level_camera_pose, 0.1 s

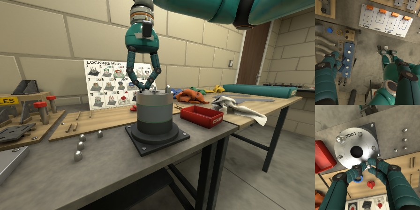R -40 21 315, -1 100 0, -95 -1 -31, 1, tips 0 -10 145, 12 8 146, -12 8 146. L -460 -243 -172, 0 100 0, 77 0 64, 126, tips 0 75 145, 12 -74 147, -12 -74 147. Base. Head -40 15. Camera 1020, 0 26 97, 100 0 0
R490505329499600500405499469001t500500500i500500500m500500500 L385439207500600500577500564126t500500500i500500500m500500500 B500500500 E500500

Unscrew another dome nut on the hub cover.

R489505329500600501431501428000t500509496i500493497m500493497
